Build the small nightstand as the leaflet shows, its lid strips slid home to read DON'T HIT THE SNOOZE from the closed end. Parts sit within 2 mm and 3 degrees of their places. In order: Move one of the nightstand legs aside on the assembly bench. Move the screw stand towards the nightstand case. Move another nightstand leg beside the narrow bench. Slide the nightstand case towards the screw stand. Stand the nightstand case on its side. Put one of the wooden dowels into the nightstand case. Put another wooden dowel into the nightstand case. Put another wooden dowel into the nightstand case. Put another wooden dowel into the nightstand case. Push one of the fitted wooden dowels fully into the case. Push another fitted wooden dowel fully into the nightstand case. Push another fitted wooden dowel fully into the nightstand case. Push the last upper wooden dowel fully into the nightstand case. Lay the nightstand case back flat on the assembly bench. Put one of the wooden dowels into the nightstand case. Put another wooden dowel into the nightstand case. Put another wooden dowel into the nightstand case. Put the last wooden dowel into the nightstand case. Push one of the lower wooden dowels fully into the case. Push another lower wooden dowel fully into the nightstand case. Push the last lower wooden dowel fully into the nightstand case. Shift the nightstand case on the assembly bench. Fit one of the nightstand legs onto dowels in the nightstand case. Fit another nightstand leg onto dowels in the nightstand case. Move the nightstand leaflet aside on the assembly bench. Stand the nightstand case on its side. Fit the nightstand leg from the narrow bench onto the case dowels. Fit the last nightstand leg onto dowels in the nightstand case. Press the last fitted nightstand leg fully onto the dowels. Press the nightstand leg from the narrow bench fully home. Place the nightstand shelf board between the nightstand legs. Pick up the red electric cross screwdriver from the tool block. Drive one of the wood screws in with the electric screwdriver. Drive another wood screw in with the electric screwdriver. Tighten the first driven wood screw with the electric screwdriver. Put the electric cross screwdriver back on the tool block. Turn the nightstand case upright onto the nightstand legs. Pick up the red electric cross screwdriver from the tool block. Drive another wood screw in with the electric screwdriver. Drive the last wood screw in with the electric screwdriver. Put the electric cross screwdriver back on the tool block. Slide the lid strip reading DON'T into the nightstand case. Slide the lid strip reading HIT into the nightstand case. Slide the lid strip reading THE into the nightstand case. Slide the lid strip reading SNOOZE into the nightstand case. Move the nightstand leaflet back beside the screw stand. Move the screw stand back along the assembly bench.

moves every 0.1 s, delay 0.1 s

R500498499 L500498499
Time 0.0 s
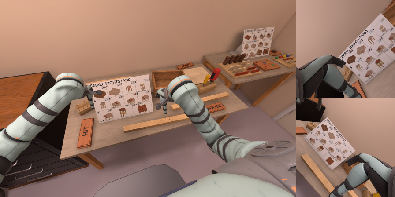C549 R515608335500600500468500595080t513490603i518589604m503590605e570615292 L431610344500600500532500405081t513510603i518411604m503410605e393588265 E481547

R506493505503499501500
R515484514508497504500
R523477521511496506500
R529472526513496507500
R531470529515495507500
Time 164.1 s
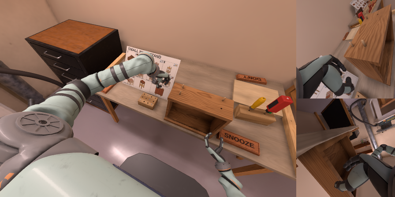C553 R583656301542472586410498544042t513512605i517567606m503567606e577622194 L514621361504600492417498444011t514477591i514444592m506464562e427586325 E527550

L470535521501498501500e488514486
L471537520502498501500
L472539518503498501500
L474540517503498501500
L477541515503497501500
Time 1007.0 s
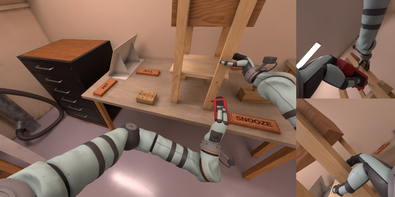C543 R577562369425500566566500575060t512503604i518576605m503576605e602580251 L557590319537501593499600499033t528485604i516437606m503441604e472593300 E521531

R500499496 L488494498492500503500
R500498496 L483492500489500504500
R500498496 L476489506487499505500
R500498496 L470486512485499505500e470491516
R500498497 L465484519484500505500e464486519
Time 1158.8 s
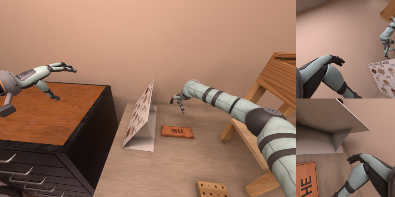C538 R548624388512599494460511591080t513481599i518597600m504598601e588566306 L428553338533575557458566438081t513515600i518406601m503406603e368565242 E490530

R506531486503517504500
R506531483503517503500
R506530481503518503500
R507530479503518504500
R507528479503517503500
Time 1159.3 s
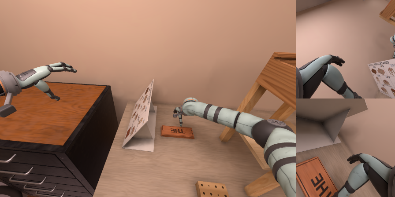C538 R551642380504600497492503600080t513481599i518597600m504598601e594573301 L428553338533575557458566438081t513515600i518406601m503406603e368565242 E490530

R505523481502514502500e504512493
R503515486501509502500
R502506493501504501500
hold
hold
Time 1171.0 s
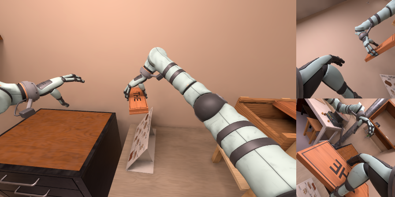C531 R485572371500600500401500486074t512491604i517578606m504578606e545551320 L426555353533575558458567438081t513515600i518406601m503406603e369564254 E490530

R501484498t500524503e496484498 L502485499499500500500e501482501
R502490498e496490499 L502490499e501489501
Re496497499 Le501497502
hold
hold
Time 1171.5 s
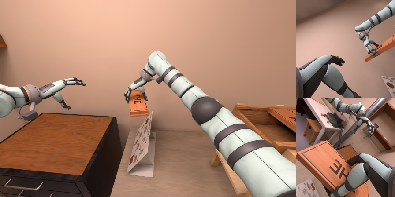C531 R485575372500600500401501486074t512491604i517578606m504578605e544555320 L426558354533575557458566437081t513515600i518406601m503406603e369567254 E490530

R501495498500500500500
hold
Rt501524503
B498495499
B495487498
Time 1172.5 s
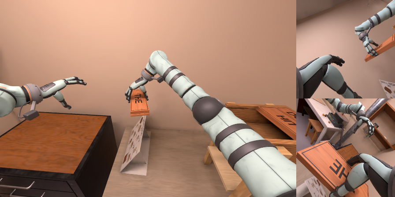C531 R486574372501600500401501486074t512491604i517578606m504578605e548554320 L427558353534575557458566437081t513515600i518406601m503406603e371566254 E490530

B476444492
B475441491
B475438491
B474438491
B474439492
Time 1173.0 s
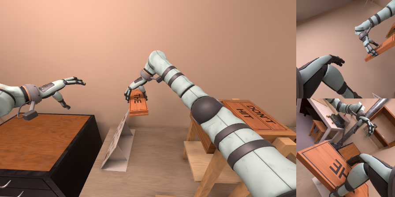C531 R485574372501600500401501486074t512491604i517578606m504578605e549554319 L426557353533575557458566438081t513515600i518406601m503406603e373566254 E490530

B475440492
B477444492
B479449493
B482455494
B484462495
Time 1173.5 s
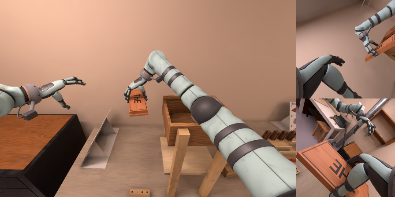C531 R484574372500600500401500486074t512491604i517578606m504578605e542554321 L425557354533575557458566437081t513515600i518406601m503406603e367566255 E490530

Rt500523504 B487471495
R496498498 B491479497
B495488498
hold
hold
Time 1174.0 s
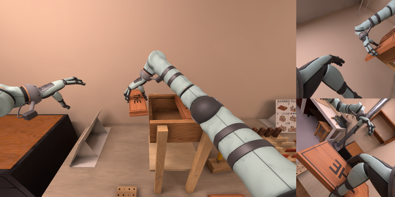C531 R484574372500600500401500486075t512489603i517577606m504577605e542554321 L425557354533575557458566437081t513515600i518406601m503406603e367566255 E490530

R499507499 B500500500
R506514498500499500500
R514512497
R518507497
R513503497
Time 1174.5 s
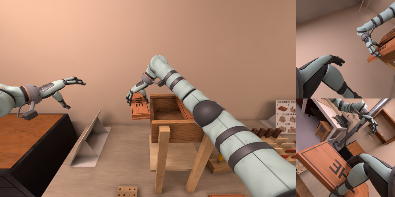C531 R488579372501600500401501485075t512489603i517577606m504577605e549558320 L426558353533575557458566437081t513515600i518406601m503406603e370566254 E490530

hold
hold
hold
hold
hold
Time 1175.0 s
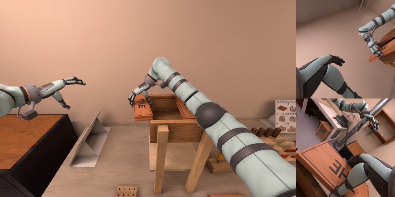C531 R489580372500600500401500485075t512489603i517577606m504577605e550560321 L426557353533575557458566437081t513515600i518406601m503406603e369566254 E490530

hold
hold
hold
hold
hold
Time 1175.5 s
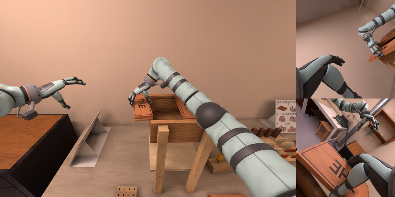C531 R489580372500600500401500485075t512489603i517577606m504577605e549560321 L426557353533575557458566437081t513515600i518406601m503406603e369566254 E490530

hold
hold
hold
hold
R501501496501500499500
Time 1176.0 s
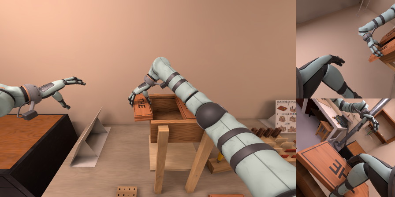C531 R489580372500600500401500485075t512489603i517577606m504577605e550560321 L426557353533575557458566437081t513515600i518406601m503406603e369566254 E490530

R500505494502500498500
R500505493502500499500
R501504493
R503502493500502500500
R505499494500505500500
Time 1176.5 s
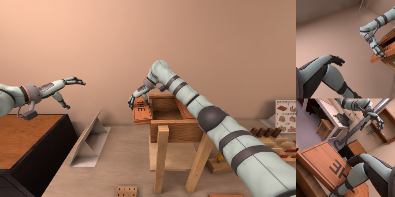C531 R489583370502600502401503486075t512489603i517577606m504577605e552563320 L426557353533575557458566437081t513515600i518406601m503406603e369566254 E490530

R507499496499505500500
R507499499499505500500
R507498500500505500500
R507498500500505500500t501523504i499487500
R508498500500504500500
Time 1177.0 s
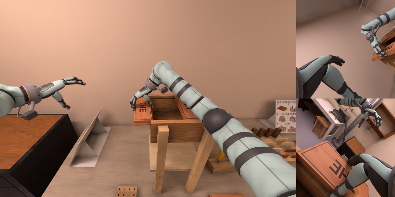C531 R492584369503600502400503495075t512489603i517577606m504577605e557565320 L426557353533575557458566437081t513515600i518406601m503406603e369566254 E490530

R509498499
R506498499500501500500
hold
hold
hold
hold
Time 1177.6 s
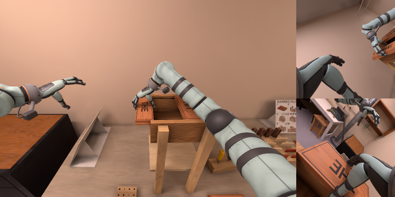C531 R494584370503600501400503499075t513489603i517577606m503577605e559566320 L426557353533575557458566437081t513515600i518406601m503406603e369566254 E490530

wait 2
R514497498
R526497499
R531498498t499524504m501486499
R532498498
R531498498
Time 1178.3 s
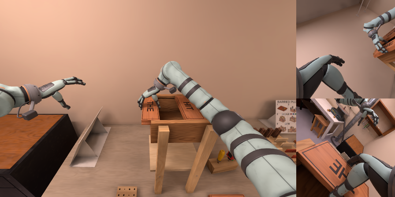C531 R502584370503600501400503499075t513490603i516577606m503577605e566567319 L426557353533575557458566437081t513515600i518406601m503406603e369566254 E490530

R527498499
R516499499
R505498498
hold
hold
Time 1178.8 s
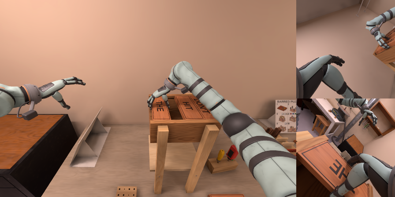C531 R512584370503600501400503499075t512490603i517578606m504577606e573568318 L426557353533575557458566437081t513515600i518406601m503406603e369566254 E490530

hold
hold
hold
R500498499
hold
hold
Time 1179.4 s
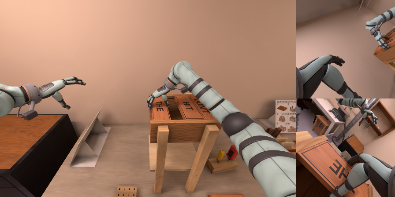C531 R512584370503600501400503499075t512490603i517577606m504577606e572567318 L426557353533575557458566437081t513515600i518406601m503406603e369566254 E490530

hold
Rt500512503i500493501m500493500
Rt499500500i500499500m500499500
Rt500499500i500501500m500501500
Rt500499499i500502500m500502500
Rt500499499i500502500m500502500
Rt500498498i500503500m500503500
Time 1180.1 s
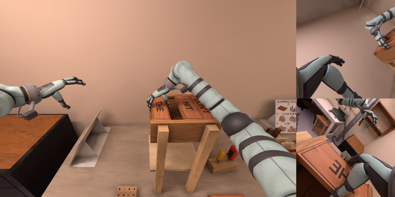C531 R512583370503600501400503499079t512488602i517580606m504579606e572567318 L426557353533575557458566437081t513515600i518406601m503406603e369566254 E490530

Rt500494497i500510498m500510500
Rt500496498i500510497m500512498
Rt501499500i501507497
Rt501502501
Rt500503501
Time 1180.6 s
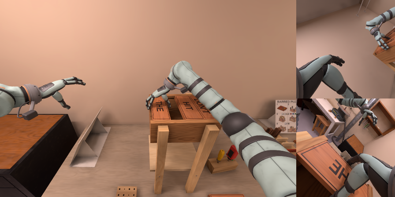C531 R512584370503600501400503499080t513484600i517588604m504592604e572567318 L426557354533575557458566437081t513515600i518406601m503406603e369566254 E490530

Rt500502501i500504498
Ri500504498
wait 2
R499496498500500493500
R497493498500500486500
R496491499501500482500
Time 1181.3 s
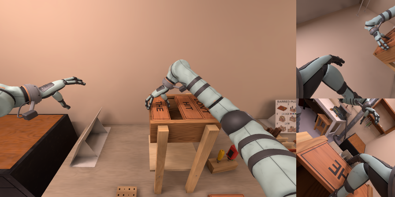C531 R511583370510599501401510499080t513486602i517588604m504592604e571566319 L426557354533575557458566437081t513515600i518406601m503406603e369566254 E490530

R497491499501500481500
R501492498501500483500
R508492498501500486500
R520495499500500492500
R531497499
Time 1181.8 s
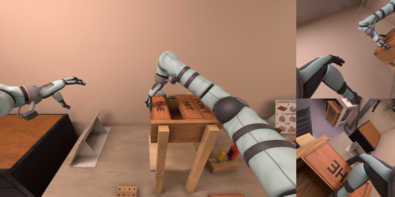C531 R514579370540592502408540499080t513486602i517589604m504592604e563554321 L426557353533575557458566437081t513515600i518406601m503406603e369566254 E490530

R534499499i500503498
R531499499i500503498
R521499499i501503497
R511498499
R506499499
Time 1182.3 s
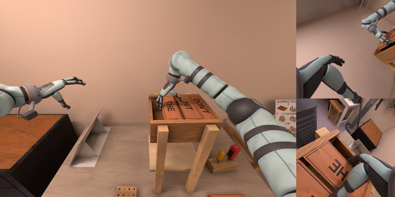C531 R527579370540592502408540499080t513486602i518592603m504593604e572554319 L426557353533575557458566437081t513515600i518406601m503406603e368566254 E490530

R505499499i500501500
R504498499i500500501
hold
hold
hold
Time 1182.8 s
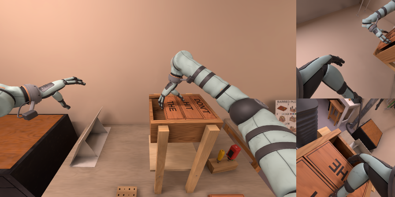C531 R529579370540592501408540499080t513486602i518593602m504593604e574554318 L426557354533575557458566437081t513515600i518406601m503406603e369566254 E490530

hold
hold
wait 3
R497496498t500499500m500501500
R493490498
R493478499
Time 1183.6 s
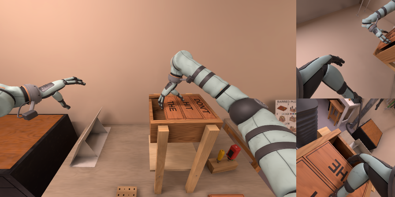C531 R528578370540592501408540499080t513486602i518593602m504593604e574554319 L426557354533575557458566437081t513515600i518406601m503406603e369566254 E490530

R494467497
R488464488501499500500
R481465478503498500500
R480471467503496500500
R484479458503494501500
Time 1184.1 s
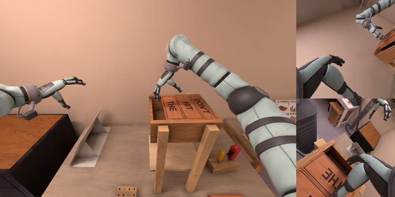C531 R522563366540591504409540498080t513485602i518593602m504594604e570543318 L426557353533575557458566437081t513515600i518406601m503406603e369566254 E490530

R499491454502492501500e523502494
R516503455501490502500
R530513461500489503500
R539519469499489502500
R542523474499490501500
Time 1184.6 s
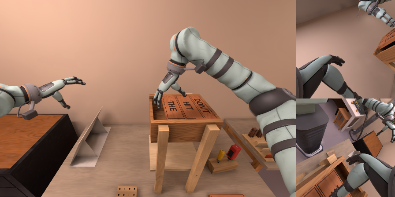C531 R523561344536592515409539485080t513485602i518593602m504594604e586545314 L426557354533575557458566438081t513515600i518406601m503406603e369566255 E490530

R543525477499490501500
R543525479498490501500e539523474
R543525480498490500500e535523471 Le501500502
R543526481499490500500
R543527482499490500500
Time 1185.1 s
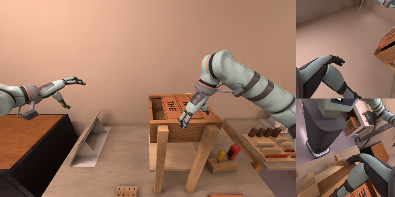C531 R548576331530593521413536466080t513485602i518593602m504594604e611559296 L426557354533575557458566437081t513515600i518406601m503406603e369566255 E490530

R543527482498490499500
R543526482498489499500
R543526482498488499500e523512461
R542527482497488498500e519513463
R542527481497487498500e516512463
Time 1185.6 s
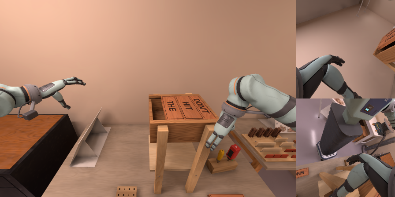C531 R568589323526593525421535450080t513485602i518593602m504594604e622564279 L426557354533575557458566438081t513515600i518406601m503406603e369566255 E490530

R542527480497486498500
R542526480496485498500e512503465
R541526479495484498500e510496468
R540525479495484499500e508495470
R538524479494484499500e506494474
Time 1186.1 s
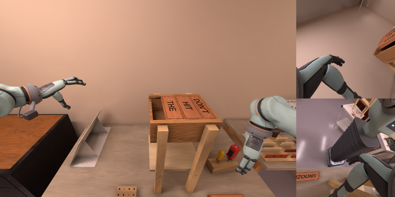C531 R592605312520595525440532426080t513485602i518593602m504594604e630567257 L426557354533575557458566437081t513515600i518406601m503406603e369566255 E490530

R535522479493483499500e504490481
R532520480493483500500e503492484
R529519481493483501500e502495487
R527517481492484501500e502490490
R525515481492484502500e501488494
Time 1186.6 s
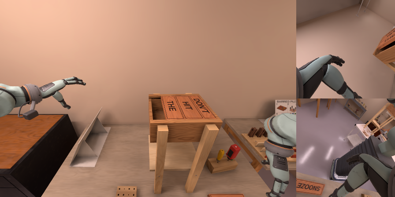C531 R609618301511598518466521408080t513485602i518593602m504594604e632563248 L426557354533575557458566437081t513515600i518406601m503406603e369567255 E490530

R523514482492484502500e501488496
R521512482491485503500
R518512483491486504500e500497500
R514508487493488503500e500494502
R510505489494491502500e500493502
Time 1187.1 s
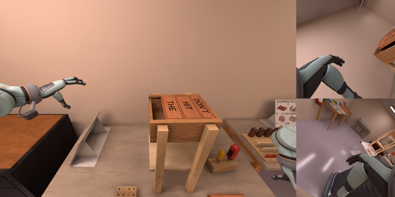C531 R620625293502600505491505401080t513485602i518593602m504594604e632560247 L426557354533575557458566437081t513515600i518406601m503406603e369566255 E490530

R505502493e500495501
hold
hold
hold
hold
hold
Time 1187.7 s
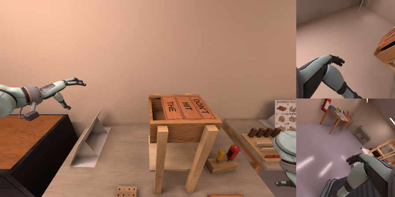C531 R622628290500600500499500400080t513485602i518593602m504594604e632559247 L426558354533575557458566437081t513515600i518406601m503406603e369567255 E490530

hold
R499498499
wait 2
R499499499e500499501 Le500501500
R499502499e499497503 L499502498e500504500
R499508499e499498505 L499509499e499510500
R500515499e498504506 L500516499e499517501
R500521500e498511506 L500521499e499523501
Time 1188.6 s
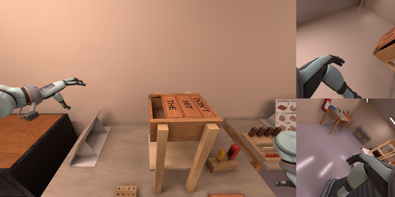C531 R622627290500600500499500400080t513485602i518593602m504594604e631554249 L426558354533575557458566437081t513515600i518406601m503406603e368566255 E490530

R500525500e498515506 L499525499e499525500
R499527500e499518506 L499527499e499526499
R499521499e499516504 L500521499e499521500
R500516499e499513503 L500517499e499518501
R500517498e499514503 L499517498e499518501
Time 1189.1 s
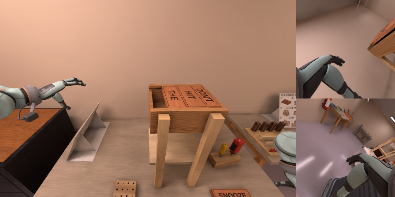C532 R623629288500600500499500400080t513485602i518593602m504594604e631550249 L426559352533575557458566437081t513515600i518406601m503406603e368566253 E490530

R500516498500500500500e499515502 L499516498e499517501
R500515499e499516501 L500515499e498516501
R499518499e499519501 L500518499e498519501
R499520499e500522501 L499520498e498521501
R500517499e500521499 L499516498e498518501
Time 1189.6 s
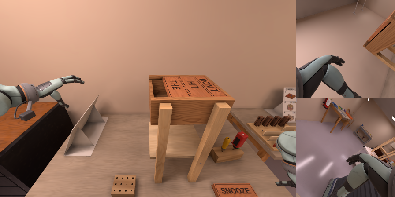C533 R623628285500600500499500400080t513485602i518593602m504594604e631547247 L426558350533575557458566437081t513515600i518406601m503406603e368564251 E490530

R500511499e500520496 L500510498e498514502
R500505498e500513497 L500504497e498508500
hold
R499498498
hold
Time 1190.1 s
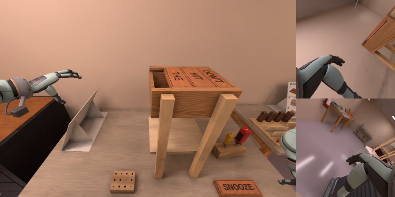C534 R624625283500600500499500400080t513485602i518593602m504594604e632548243 L427555347533575557458566438081t513515600i518406601m503406603e367562248 E490530

hold
E499500
E488506
E462519
E428536
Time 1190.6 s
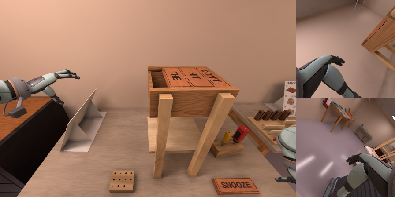C534 R622625286500600500501500400080t513485602i518593602m504594604e631548247 L424555345532575558460566436081t513515600i518406601m503406603e367562245 E489531

E397551
E379560
E378561
E394553
E425537
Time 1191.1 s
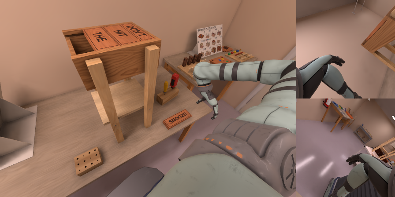C551 R564619350500600500559500419080t513485602i518593602m504594604e594542324 L369549283492575566504566425081t513515600i518406601m503406603e381556168 E453548

hold
hold
hold
hold
hold
